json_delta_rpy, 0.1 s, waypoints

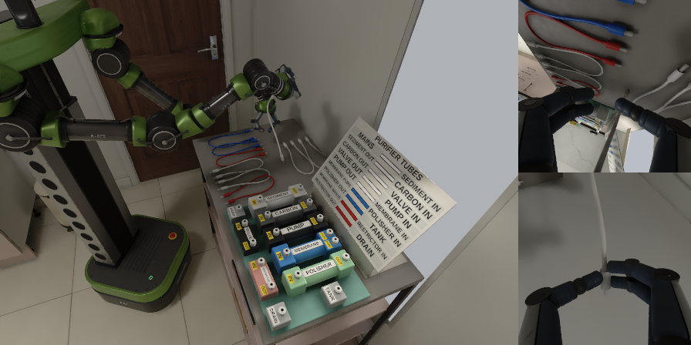R 760 300 1248, 16 96 -22, -67 27 69, 5, tips 0 -11 126, 12 11 131, -12 12 131. L 656 342 960, 11 -60 -79, 77 56 -32, 26, tips 0 22 130, 12 -21 130, -12 -21 131. Base. Camera 870 -717 1757, -16 70 -70, 97 23 1

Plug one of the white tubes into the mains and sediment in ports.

{"right": {"position": {"x": -1.0, "y": -0.1, "z": 0.4}, "grip": 0.00, "thumb": {"thumb_x": 0.0, "thumb_y": 9.8, "thumb_z": -5.2}, "index": {"index_x": 0.0, "index_y": -11.0, "index_z": -6.3}, "middle": {"middle_x": 0.0, "middle_y": -12.0, "middle_z": -7.3}}, "left": {"position": {"x": -0.2, "y": -0.8, "z": 0.7}, "rotation": {"roll": -0.1, "pitch": 0.4, "yaw": 0.0}, "thumb": {"thumb_x": 0.0, "thumb_y": -0.1, "thumb_z": 0.1}, "index": {"index_x": 0.0, "index_y": 0.1, "index_z": 0.1}, "middle": {"middle_x": 0.0, "middle_y": -0.7, "middle_z": -0.3}}}
